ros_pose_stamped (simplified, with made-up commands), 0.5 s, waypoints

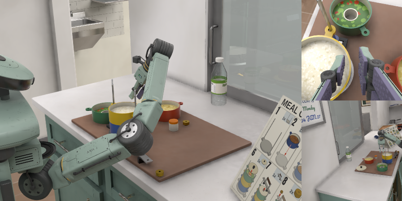R 671 176 1199, -21 55 -81, 93 36 0, 21. Base. Camera -21 -1384 1819, 41 84 -36, 89 -45 -3
pose: {position: {x: 0.6712, y: 0.1763, z: 1.1988}, orientation: {x: -0.536, y: -0.786, z: -0.175, w: 0.253}}
gripper: {position: 0.0210}
base: {forward: 0.0000, left: 0.0000, turn_left: 0.000}

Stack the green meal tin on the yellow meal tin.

pose: {position: {x: 0.6798, y: 0.2413, z: 1.2371}, orientation: {x: -0.440, y: -0.837, z: -0.151, w: 0.289}}
base: {forward: 0.0000, left: 0.0001, turn_left: 0.000}
